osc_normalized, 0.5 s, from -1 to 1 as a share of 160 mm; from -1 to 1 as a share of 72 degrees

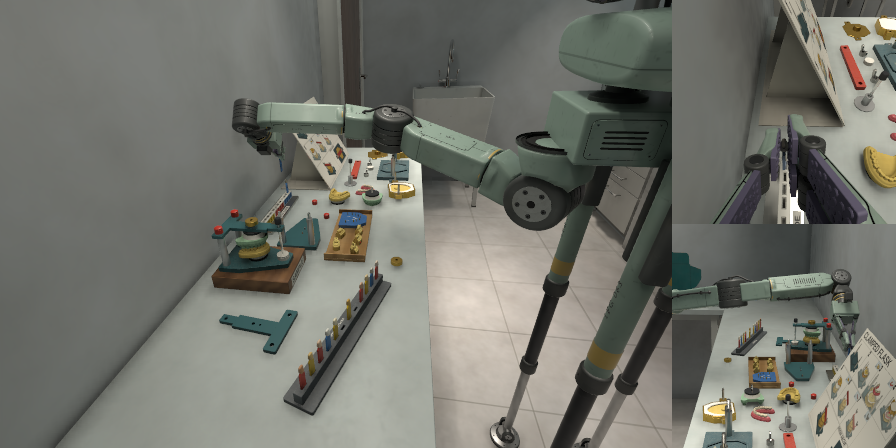R 914 -295 181, 8 -78 -62, -100 -10 0, 6. Base. Camera 427 691 503, 26 -84 -48, -96 -27 -5

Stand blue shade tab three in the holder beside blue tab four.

[-0.002, -0.031, -0.383, 0.001, 0.000, -0.021, 1.00, 0.000, 0.000, 0.000]
